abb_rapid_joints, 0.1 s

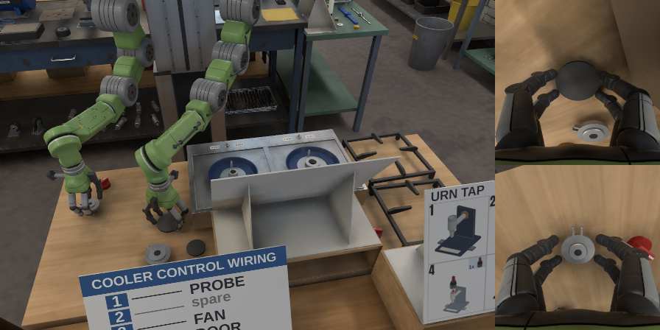R joints 23 -24 77 46 137 124 -56, 448 -354 27, 0 0 -100, -98 18 0, 54, tips 19 -35 147, 18 35 146, -18 35 146, -18 -35 147. L joints -33 32 27 35 142 114 55, 549 -111 19, 0 0 -100, 51 86 0, 61, tips 18 39 147, 18 -38 147, -18 -38 147, -18 38 146. Torso joints 701. Base. Camera 1299 19 880, -74 12 -66, 16 99 -1
T_ROB_R: MoveAbsJ [23.0,-23.6,77.4,46.0,136.7,123.9,-55.9], vmax, fine, tool0;
T_ROB_R: g_MoveTo 54.2;
T_ROB_R: Set_thumb [18.6,-35.0,146.5];
T_ROB_R: Set_index [18.4,35.2,146.2];
T_ROB_R: Set_middle [-18.4,35.3,146.2];
T_ROB_R: Set_ring [-18.4,-34.8,146.6];
T_ROB_L: MoveAbsJ [-33.3,31.6,27.2,34.8,142.4,114.0,55.2], vmax, fine, tool0;
T_ROB_L: g_MoveTo 61.0;
T_ROB_L: Set_thumb [18.4,38.8,146.8];
T_ROB_L: Set_index [18.4,-38.2,146.6];
T_ROB_L: Set_middle [-18.4,-38.3,146.8];
T_ROB_L: Set_ring [-18.4,38.4,146.4];
Set_torso [701.2];
Set_base [0.0,0.0,0.0];

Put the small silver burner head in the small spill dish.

T_ROB_R: MoveAbsJ [23.1,-23.7,77.0,46.3,137.1,123.3,-55.6], vmax, fine, tool0;
T_ROB_R: g_MoveTo 45.6;
T_ROB_R: Set_thumb [18.5,-30.4,146.5];
T_ROB_R: Set_index [18.4,31.4,146.1];
T_ROB_R: Set_middle [-18.4,30.5,146.2];
T_ROB_R: Set_ring [-18.4,-30.1,146.6];
T_ROB_L: MoveAbsJ [-33.2,31.6,27.0,34.9,142.7,113.7,55.3], vmax, fine, tool0;
T_ROB_L: g_MoveTo 56.0;
T_ROB_L: Set_thumb [18.3,38.5,146.8];
T_ROB_L: Set_index [18.4,-33.3,146.6];
T_ROB_L: Set_middle [-18.4,-33.6,146.8];
T_ROB_L: Set_ring [-18.4,38.2,146.5];
Set_base [0.1,-0.1,0.0];
